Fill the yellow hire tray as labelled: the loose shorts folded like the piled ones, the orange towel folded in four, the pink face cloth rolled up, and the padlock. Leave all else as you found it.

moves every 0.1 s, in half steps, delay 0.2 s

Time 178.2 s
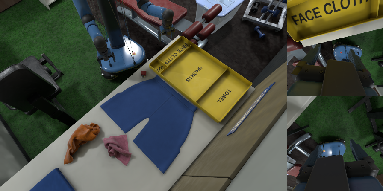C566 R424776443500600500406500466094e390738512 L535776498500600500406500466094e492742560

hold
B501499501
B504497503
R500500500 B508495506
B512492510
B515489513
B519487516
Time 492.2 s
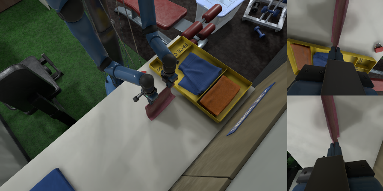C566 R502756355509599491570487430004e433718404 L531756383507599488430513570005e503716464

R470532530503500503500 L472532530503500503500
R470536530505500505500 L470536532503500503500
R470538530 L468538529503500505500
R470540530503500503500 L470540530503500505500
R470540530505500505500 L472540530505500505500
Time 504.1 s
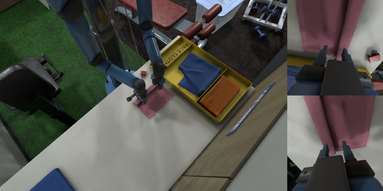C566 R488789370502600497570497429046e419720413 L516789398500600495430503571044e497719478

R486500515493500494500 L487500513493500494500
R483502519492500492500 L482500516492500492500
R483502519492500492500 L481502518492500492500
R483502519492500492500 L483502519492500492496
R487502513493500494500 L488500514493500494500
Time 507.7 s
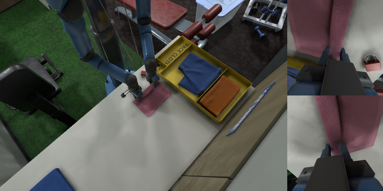C566 R481797376513598487569482430030e405719420 L510797405510598485431518570029e494720491

R503502497499500498500 L505502497
R503504497499500498497 L505502497499500498497
R503504497499500498500 L503502497499500498500
R503502497499500498496 L502502499499500498497
R503502497 L505502497
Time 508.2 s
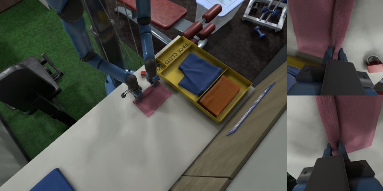C566 R482797376515598485568479430021e405719420 L511797404513598483431521570021e494720491

R503504497498500500500 L503502497498500500500
R503502497497500497500 L503502497497500497500
R503502497
L502502499
hold
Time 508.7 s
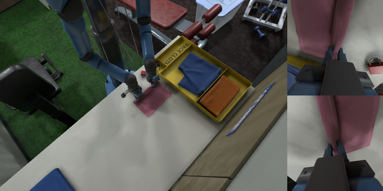C566 R482797375517597483568477431021e404719421 L511797403514597481432523569021e494720491

hold
hold
R503500497503500505494 L502500500503500503493
R503498497508500508490 L502498500508500508490
R503496497512500511490 L502496499512500511500
R500496498513500513500 L503494497513500513490
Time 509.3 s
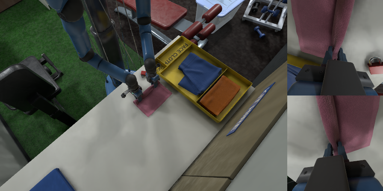C566 R483796375515598485569479430021e407719420 L511796404512598483431521570021e494720490

R500496498515500516496 L503492497513500513500
R500494498515500516500 L501492496515500514500
R502494499517500516497 L502492499517500516500
R503492497518500519500 L503490497518500519491
R503492497520500519500 L503492497520500519500
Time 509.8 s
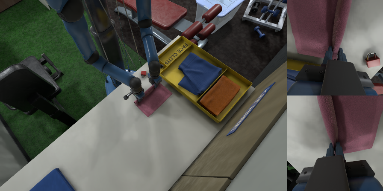C566 R483795374502600498570497429009e416720415 L512795403500600496430503571013e496720481

R505492495520500519500 L503494497520500519494
R505492495518500519497 L505492495518500519500
R505492495519500517500 L505492495519500517500
R505492495517500516500 L505492495517500516500
R505494495515500516500 L505494495515500516500
